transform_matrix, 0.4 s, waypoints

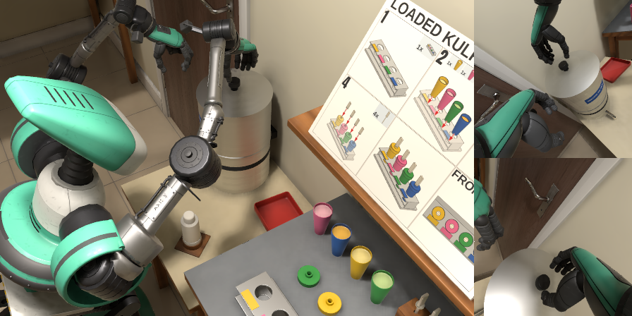R 635 178 999, 0 0 -100, 80 60 0, 47, tips 15 16 124, 21 78 125, 4 78 126, -12 78 122, -28 80 109. L 509 308 975, 0 0 -100, -97 26 0, 42, tips 15 -18 124, 24 -75 125, 7 -75 125, -10 -40 66, -22 -39 60. Base. Camera 113 -866 1887, 31 61 -73, 88 -47 -2
right matrix: -0.599 0.801 -0.002 0.635 0.801 0.599 0.000 0.178 0.001 -0.002 -1.000 0.999; gripper: 0.047; thumb: 0.015 0.016 0.124; index: 0.021 0.078 0.125; middle: 0.004 0.078 0.126; ring: -0.012 0.078 0.122; little: -0.028 0.080 0.109
left matrix: -0.262 -0.965 0.000 0.509 -0.965 0.262 0.004 0.308 -0.004 0.001 -1.000 0.975; gripper: 0.042; thumb: 0.015 -0.018 0.124; index: 0.024 -0.075 0.125; middle: 0.007 -0.075 0.125; ring: -0.010 -0.040 0.066; little: -0.022 -0.039 0.060
base: 0.000 0.000 0.000

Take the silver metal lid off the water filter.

right matrix: -0.598 0.801 0.000 0.633 0.801 0.598 0.002 0.180 0.002 0.001 -1.000 0.989; gripper: 0.041; thumb: 0.015 0.020 0.124; index: 0.021 0.074 0.125; middle: 0.004 0.072 0.125; ring: -0.012 0.073 0.122; little: -0.028 0.075 0.109
left matrix: -0.262 -0.965 0.000 0.508 -0.965 0.262 0.004 0.308 -0.004 0.001 -1.000 0.975; ring: -0.010 -0.041 0.066; little: -0.021 -0.039 0.060
